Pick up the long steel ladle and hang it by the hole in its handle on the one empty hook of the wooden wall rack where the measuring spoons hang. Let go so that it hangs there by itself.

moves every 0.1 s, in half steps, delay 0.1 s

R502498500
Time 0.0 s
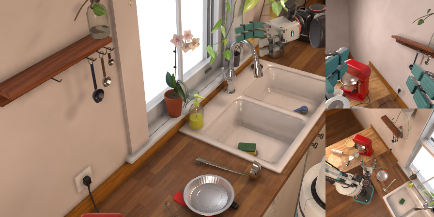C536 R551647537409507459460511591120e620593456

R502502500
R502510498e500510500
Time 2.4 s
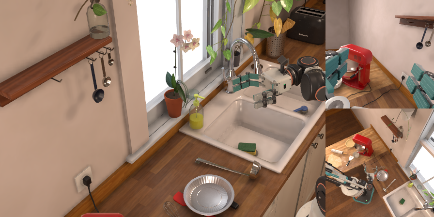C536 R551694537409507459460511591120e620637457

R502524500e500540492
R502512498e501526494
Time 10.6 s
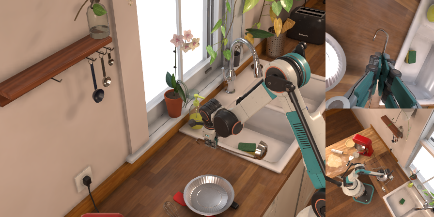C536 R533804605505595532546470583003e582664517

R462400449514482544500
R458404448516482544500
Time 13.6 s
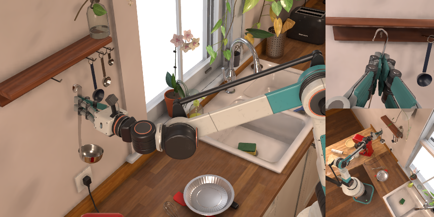C536 R423683516420495560557521579003e588649471

hold
hold
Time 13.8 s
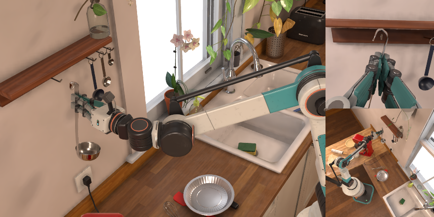C536 R422682517420495559557521579003e587649472

hold
hold
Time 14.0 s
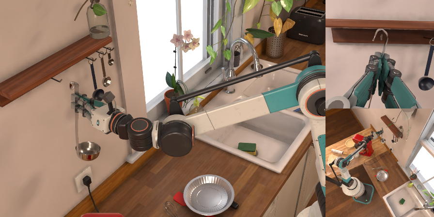C536 R422682517420495559557521579003e587649472

hold
R504496501
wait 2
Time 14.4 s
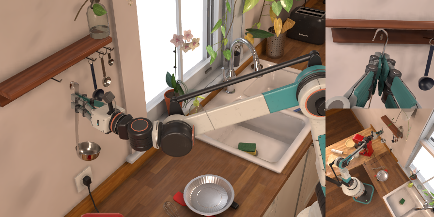C536 R422682517420495559557521579003e587649472

hold
R496498509
R487496517498498498500
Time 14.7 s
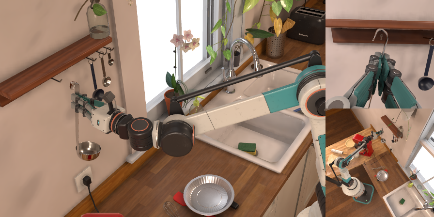C536 R422682517420495559557521579003e588649472

R480496523497494497500
R477496524497492497500
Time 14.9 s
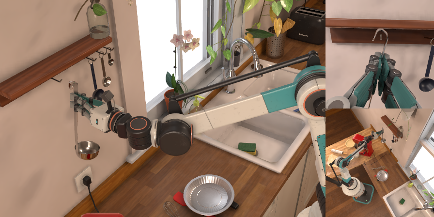C536 R420682519419495559557521580003e586649472

R476496522497492497500
R478498521497494497500
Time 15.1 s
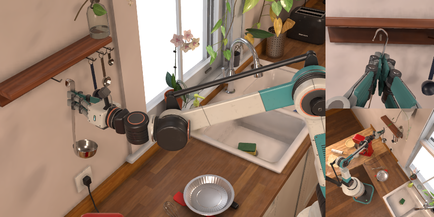C536 R417682521417497556555521581003e585650473

R480496519
R481496514
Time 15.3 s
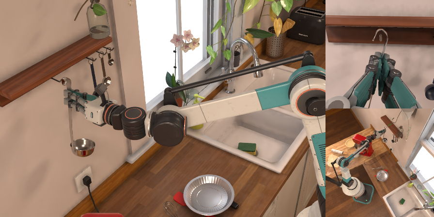C536 R414682524416499554553521582003e583651474

R481496514
R483496516
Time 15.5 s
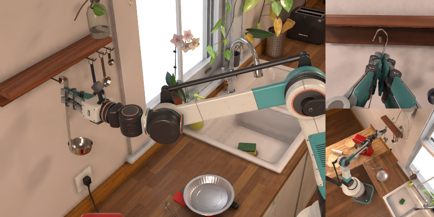C536 R412682525416499554553521582003e581652475

R485496514
R488496511
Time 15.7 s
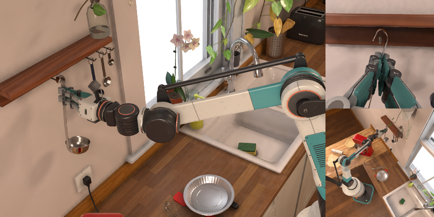C536 R409682528416499554553521582003e578653476

R490498508
R491502506
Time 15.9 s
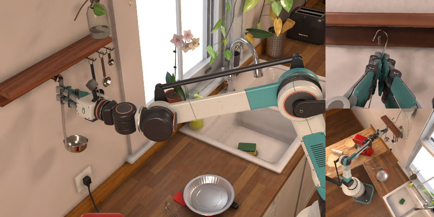C536 R407682529416499554553521582003e577653476

R495506505
R497508503
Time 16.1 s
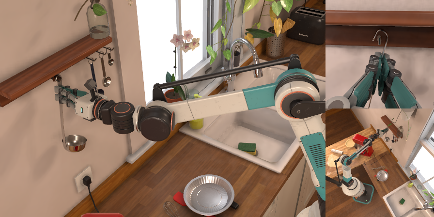C536 R406682530416499554553521582003e575654477

R500508502
R502508502
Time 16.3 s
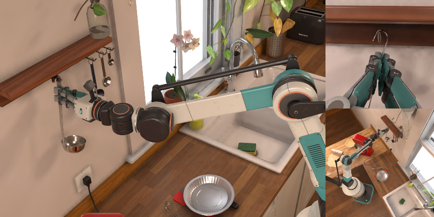C536 R405684531416499554553521582003e574655477

R502504500
hold
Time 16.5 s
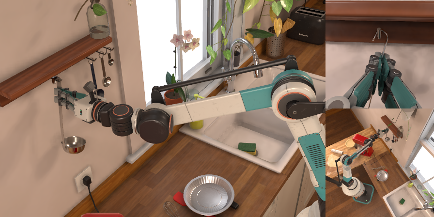C536 R405685531416499554553521582003e574655477

hold
hold
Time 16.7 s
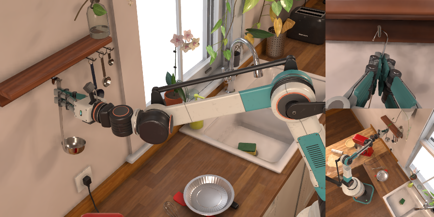C536 R405685531416499554553521582003e573655477

hold
hold
R505496497
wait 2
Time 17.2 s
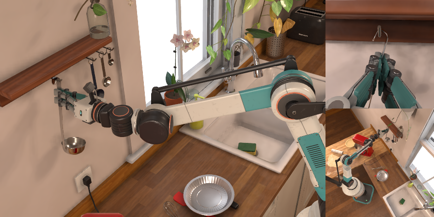C536 R405685531416499554553521582003e573655477

hold
R502496500500500500540
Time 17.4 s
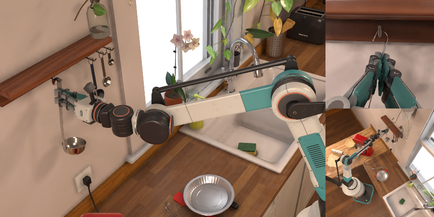C536 R405685530416499554553521582003e574655477

R502496500500500500540
R504496499500500500540
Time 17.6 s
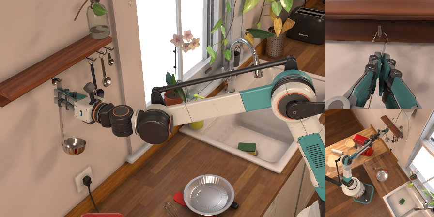C536 R405685531416500554553521582012e573655477

R504496499500500500526
hold
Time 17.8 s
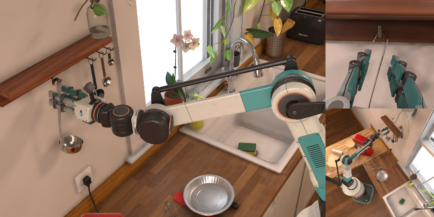C536 R405685531416500554553521582046e574655477

hold
R505496497500500500506
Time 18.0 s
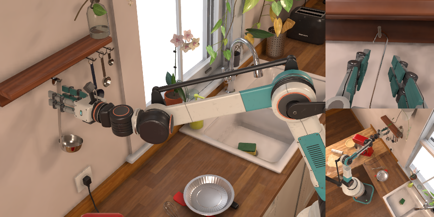C536 R405685531416500554553521582048e574655477

R516496490
R531496481500500502511
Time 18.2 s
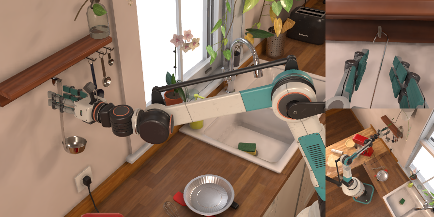C536 R405685530416500554553521582053e574655477

R547496471
R557496463500500500516
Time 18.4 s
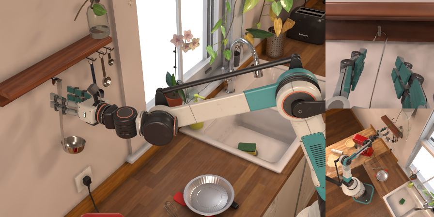C536 R409685528416499554553521582064e576653476

R568496456
R576498455500500500515
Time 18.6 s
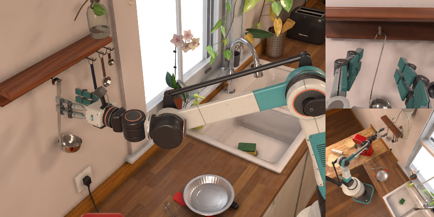C536 R416685523416499554553521582078e582651475

R572498456
R563496460500500500509
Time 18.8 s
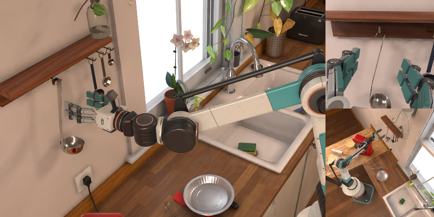C536 R422685519416499554553521582087e589649473

R550496468
R538498477
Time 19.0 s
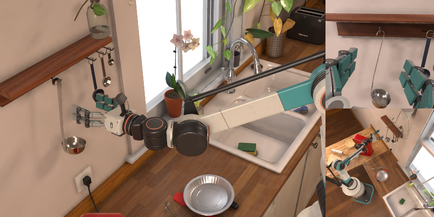C536 R429685515416499554553521582095e596647471

R522498489
hold
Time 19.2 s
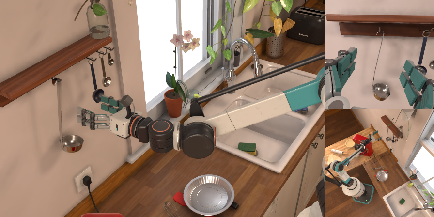C536 R434685512416499554553521582096e600646471

hold
hold
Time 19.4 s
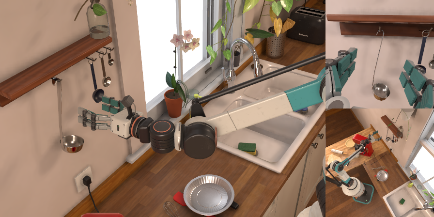C536 R434685511416499554553521582096e600646471

hold
hold
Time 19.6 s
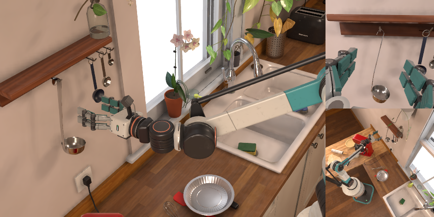C536 R434685512416499554553521582096e600646471

hold
hold
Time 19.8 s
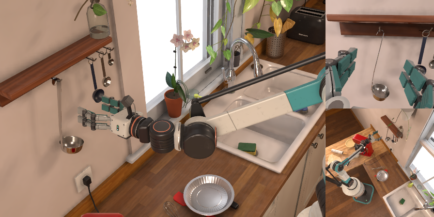C536 R434685512416499554553521582096e600646471

hold
hold
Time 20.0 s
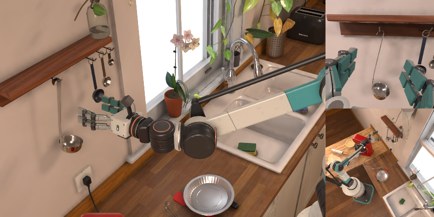C536 R434685512416499554553521582096e600646471

hold
hold
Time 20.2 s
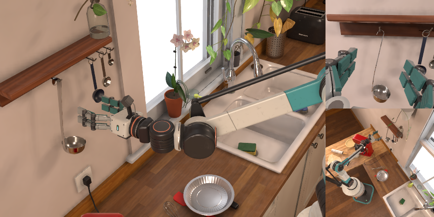C536 R434685512416499554553521582096e600646471

hold
hold
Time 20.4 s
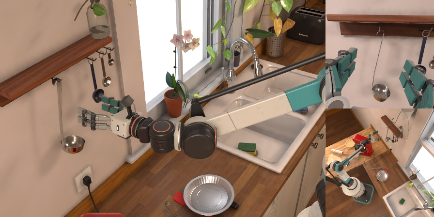C536 R434685512416499554553521582096e600646471

hold
hold
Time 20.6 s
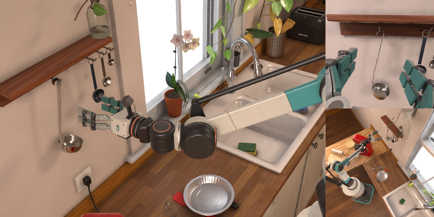C536 R434685512416499554553521582096e600646471

hold
hold
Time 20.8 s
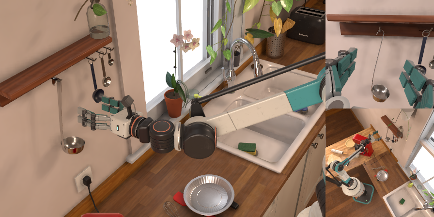C536 R434685512416499554553521582096e600646471

hold
hold
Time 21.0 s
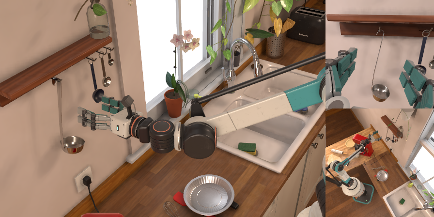C536 R434685512416499554553521582096e600646471

hold
hold
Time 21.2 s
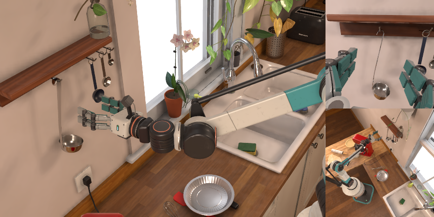C536 R434685512416499554553521582096e600646471

hold
hold
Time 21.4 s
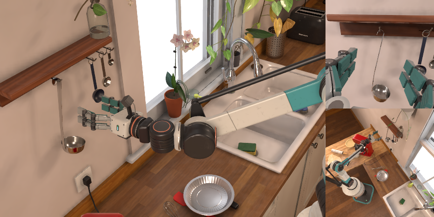C536 R434685512416499554553521582096e600646471

hold
hold
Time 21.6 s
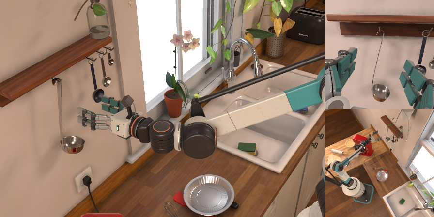C536 R434685512416499554553521582096e600646471

hold
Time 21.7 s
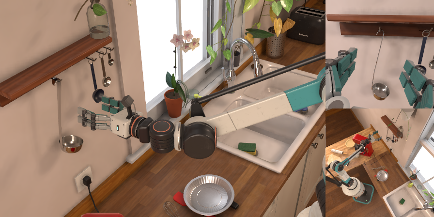C536 R434685512416499554553521582096e600646471

hold
hold
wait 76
done
